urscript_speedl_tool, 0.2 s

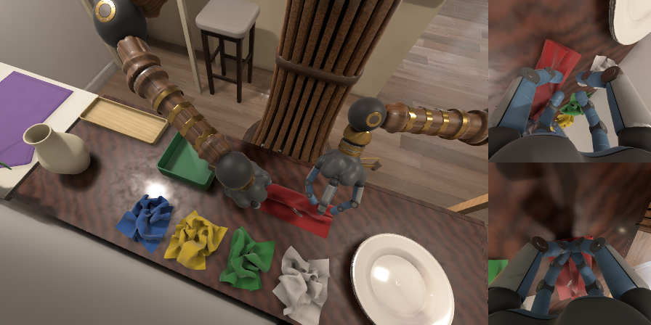R 45 718 272, 21 96 19, 93 -25 27, 3, tips 0 -10 176, 10 0 176, 2 12 176, -12 -1 176. L 252 660 208, -17 83 -53, 82 -18 -54, 40, tips 0 30 178, 29 0 179, 0 -30 178, -29 0 178. Base. Camera 745, 2 88 47, 100 -2 0

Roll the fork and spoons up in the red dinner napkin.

speedl(in_tool([0.000, 0.000, 0.000, 0.00, 0.00, 0.00]), a=5) # right
rq_move(252) # right
set_thumb([0.000, -0.049, 0.023]) # right
set_index([0.070, -0.001, 0.036]) # right
set_middle([-0.002, 0.060, 0.031]) # right
set_ring([-0.059, -0.003, 0.033]) # right
speedl(in_tool([-0.032, 0.020, -0.011, 0.07, 0.08, 0.19]), a=5) # left
rq_move(199) # left
set_thumb([0.000, 0.006, 0.000]) # left
set_index([0.009, 0.000, 0.000]) # left
set_middle([0.000, -0.009, 0.000]) # left
set_ring([-0.009, 0.000, 0.000]) # left
set_base([0.000, 0.000, 0.00])
